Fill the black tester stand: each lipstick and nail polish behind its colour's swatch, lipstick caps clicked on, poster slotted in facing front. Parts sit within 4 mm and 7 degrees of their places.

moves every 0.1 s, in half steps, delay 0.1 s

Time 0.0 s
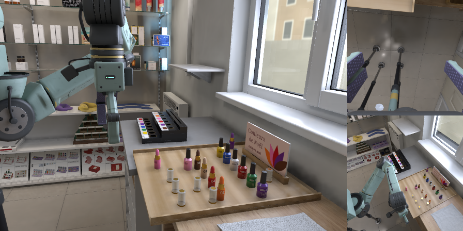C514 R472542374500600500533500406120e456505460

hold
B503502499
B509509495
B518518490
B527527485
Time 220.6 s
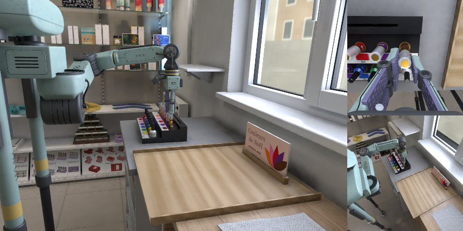C514 R502564520500600500521500402019e412517520

R500512500
R499512502
R500512500
R500512500
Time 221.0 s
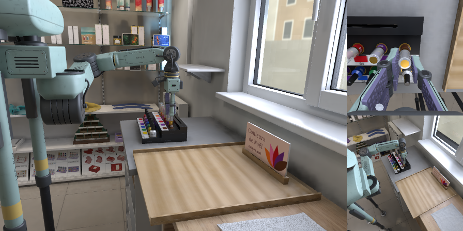C514 R502566520500600500521500402019e412519521

R500510500
R500512500
R500510500
R500510500
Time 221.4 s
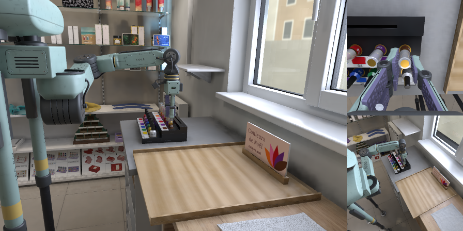C514 R502569520500600500521500402019e412520521

R500512500
hold
R499508502
R499504502
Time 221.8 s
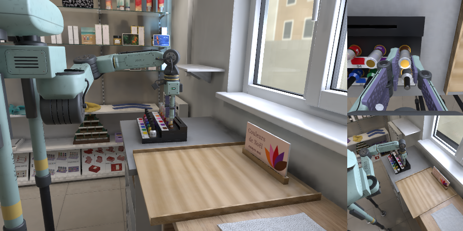C514 R502569520500600500521500402019e412520521

R500500500
hold
hold
R500500500500500500516
hold
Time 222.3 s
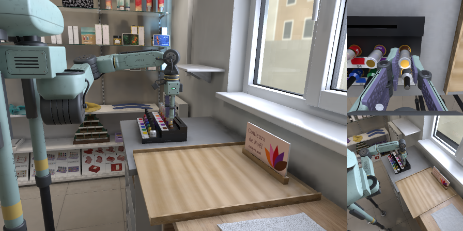C514 R502569520500600500521500402020e412520521

hold
hold
hold
hold
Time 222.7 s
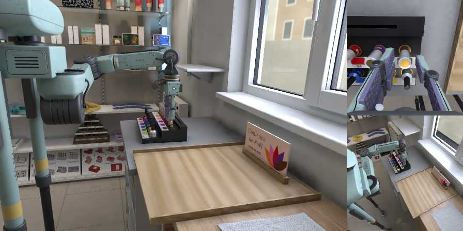C514 R502569520500600500521500402035e412520521

R500492500
R500476500
R509456493500494500500e511472493
R524440479500486500500e529456489
R545440463500476500500
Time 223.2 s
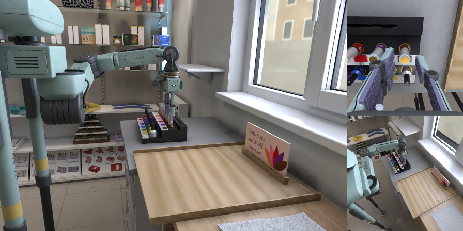C514 R502564519500600500523500403035e413518520

R560454449500466500500
R567474443499462502500
R571486442500460500500e574468483
R569492442500460500500e571472480
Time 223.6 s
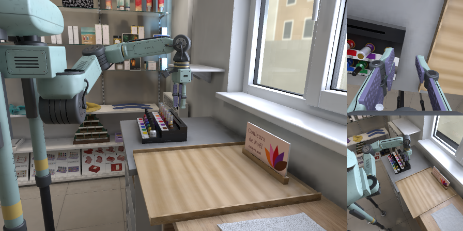C514 R515554509499600500546500411035e429508517

R569494442500460500500e576492484
R570496440500460500500e579510487
R572496440501460498500
R572496440501460498500
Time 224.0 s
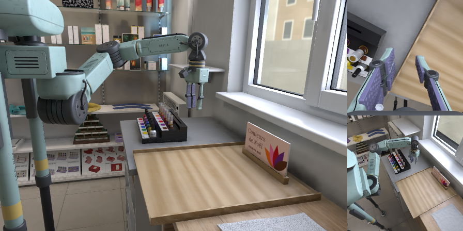C514 R530553497499600500570500428035e445507514

R569494442501460498500
R570494440501460498500
R569494442501462498500e575508467
R570494440500462500500e576514463
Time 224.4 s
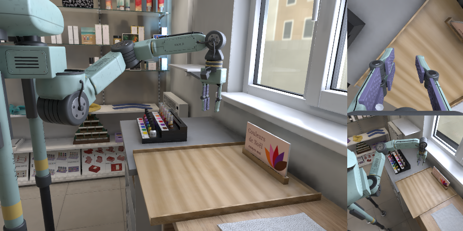C514 R543552486499600500585501448035e457505509

R569496442498460499500e575506456
R572496440501460498500
R569494442501460498500
R570494440501460498500
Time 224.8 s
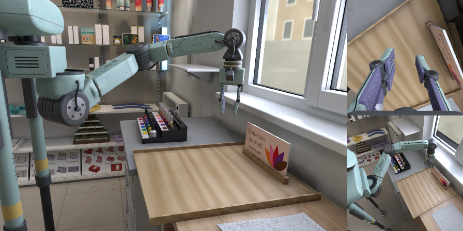C514 R559551473499600500597501477035e476507497

R569496442501460498500
R569498444501462498500
R569500442501462498500e561502422
R563510446501464498500
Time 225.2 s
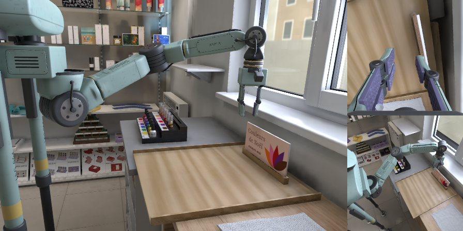C514 R573550461499600500600501505035e490508482

R554524455501470498500
R537534473501480498500
R519534488501490498500
R505524498
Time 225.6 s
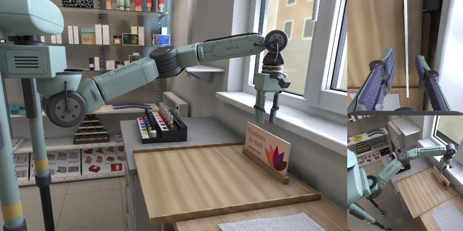C514 R583555453499600500597501524035e497512473

hold
hold
R500500500
hold
R500508500500500500491
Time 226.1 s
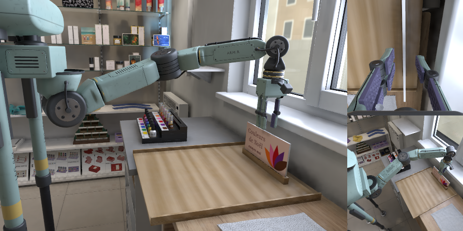C514 R584557453500600500597500524035e497512474

R500524500
R498538499500498500500
R498544499e497512514
R499538497
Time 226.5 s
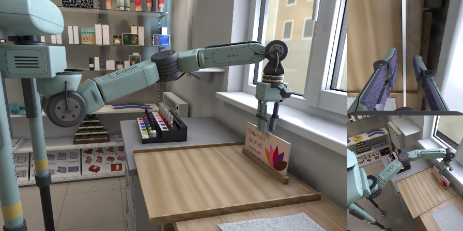C514 R583563452500600500597500525026e497515476

R499528497
R500518500
hold
R500502500
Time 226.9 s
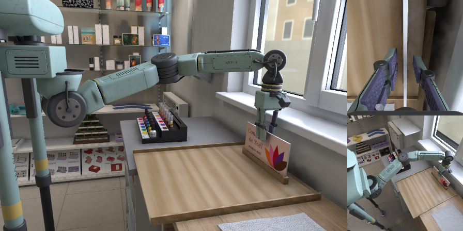C514 R583568452500600500597500525026e497516477

hold
hold
R500500500500500500474
hold
hold
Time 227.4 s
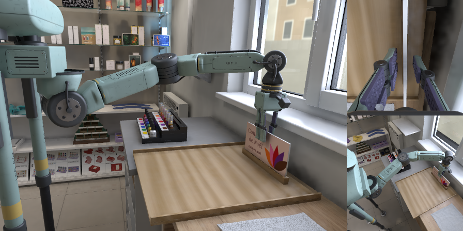C514 R583568452500600500597500525022e497516477

hold
hold
hold
hold
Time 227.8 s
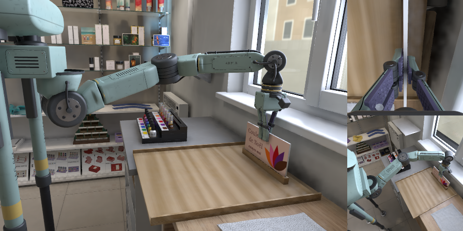C514 R583568452500600500597500525005e497516477

hold
hold
hold
R500498500
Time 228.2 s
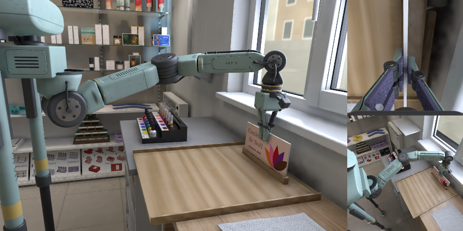C514 R583568452500600500597500525004e497516477

R500496500
R500492500
R500490500
R500490500
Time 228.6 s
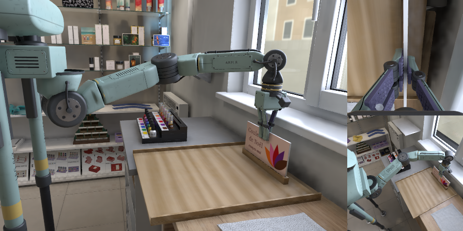C514 R583567452500600500597500525004e497516477

R500490500
R500488500
R500488500
R500488500
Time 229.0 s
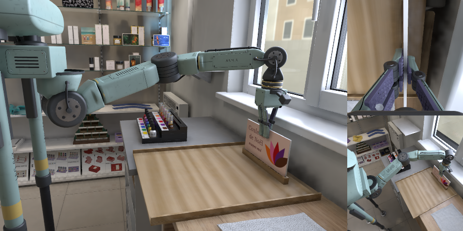C514 R583564452500600500597500525004e497515476

R500486500
R500480500
R499470502
R492456510
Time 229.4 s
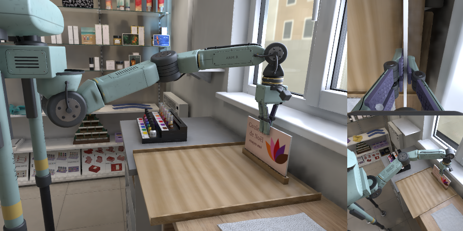C514 R583561452500600500597500525004e497513475

R480440527e480466510
R463440551e465462532
R449452573e449468556
R437470588e436476573
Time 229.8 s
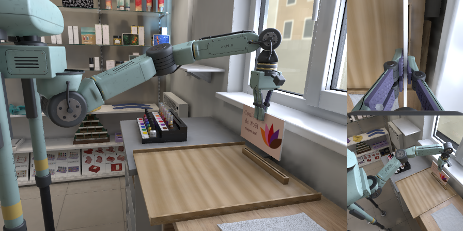C514 R578550459500600500597499525004e493508478

R434484591e432484574
R433490595499502502500e431488569
R433492593e431492563
R434492591e431494556
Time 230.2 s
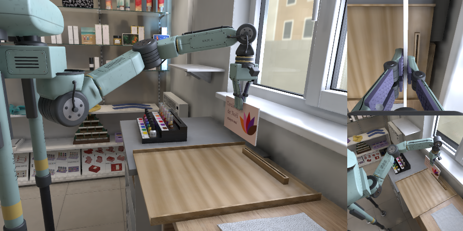C514 R563547480500600500597500524004e475504496

R433492593e429494551
R433492593e429496545
R433492593e431498539
R434492591499502502500e435498534
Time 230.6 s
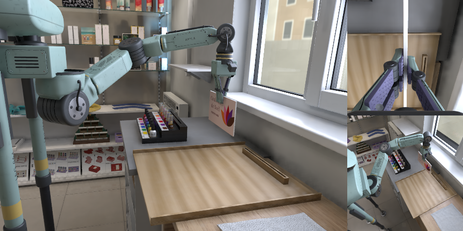C514 R548545500500600500597500524004e460503506

R434490591e436498531
R433490593e438500527
R434492591e443502523
R433494593e442504520
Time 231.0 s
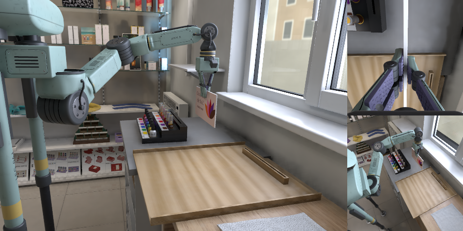C514 R534543518500600499597500523004e447503512

R436492592500502500500e447504518
R433492595e450504514
R434492591e456504512
R434494591502500501500e461506510
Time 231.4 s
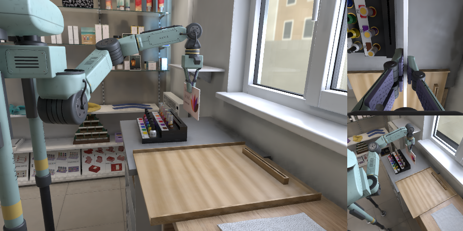C514 R522542535500600499597500522004e438504514

R434496591e465506509
R443510578e470510508
R455530563
R472540539502502501500
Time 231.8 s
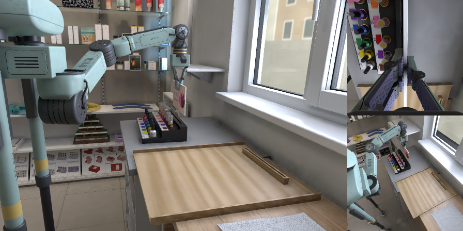C514 R508544553500600499597500522004e429506517

R490538518
R499524504
R501512498
hold
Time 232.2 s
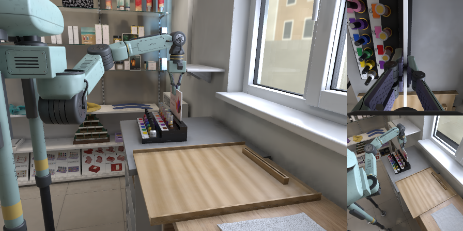C514 R507549556500600500598500521004e427509518

R500500500
hold
R500502500
R501504498
R499508497
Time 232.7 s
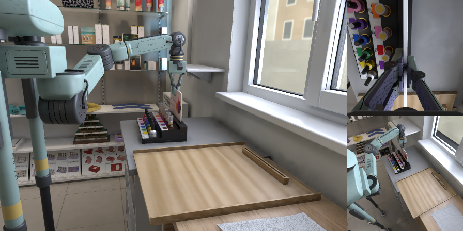C514 R507550555500600500598500521004e427510518

R501508498
R500508500
R500508500
R500510500
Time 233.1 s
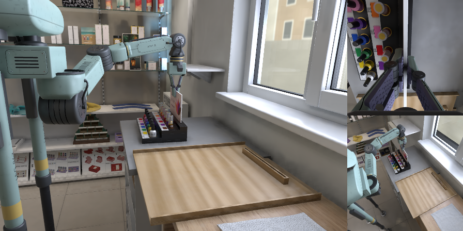C514 R507551555500600500598500521004e427510518

R500510500
R500510500
R500510500
R500510500
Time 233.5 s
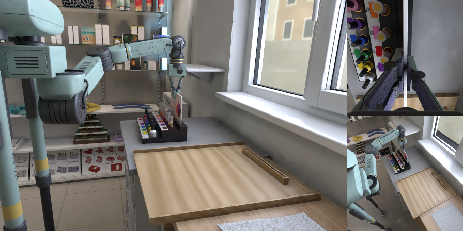C514 R507554555500600500598500521004e426512519

R498510499
R498510499
R500510500
R500510500
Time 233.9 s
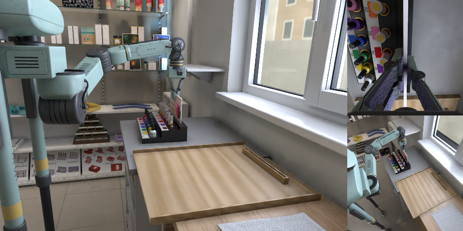C514 R507556555500600500598500521004e426513519

R500510500e500498500
R500508500
hold
hold
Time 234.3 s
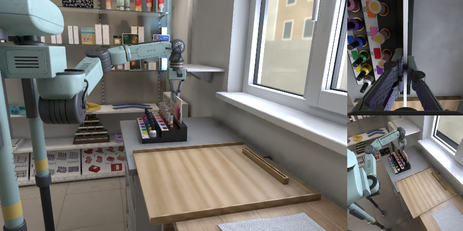C514 R507557555500600500598500521004e425513519

R500502500500500500540
R500502500500500500540
R500502500500500500540
R500500500500500500540
R500498500500500500540
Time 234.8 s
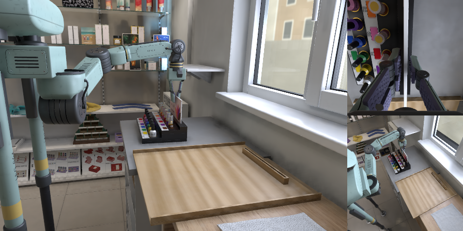C514 R507558555500600500598500521022e425513519

R500498500500500500540
R500500500500500500540
R500500500500500500540
R500500500500500500540
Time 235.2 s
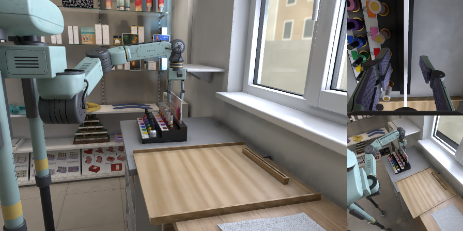C514 R507558555500600500598500521053e425513519

R500500500500500500540
R500500500500500500540
R500500500500500500540
hold
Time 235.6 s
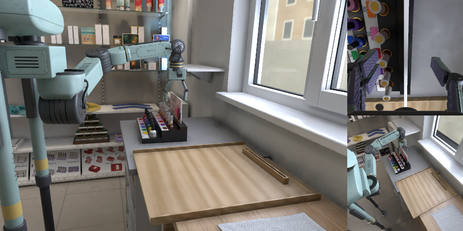C514 R507558555500600500598500521093e425513519

hold
hold
hold
hold
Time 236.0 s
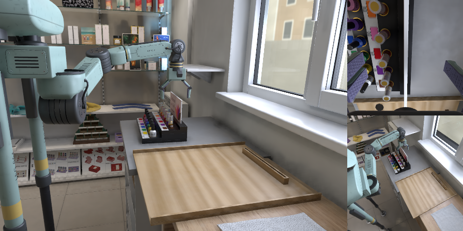C514 R507558555500600500598500521120e425513519

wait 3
R500492500
R500478500
R501456498
R501436498
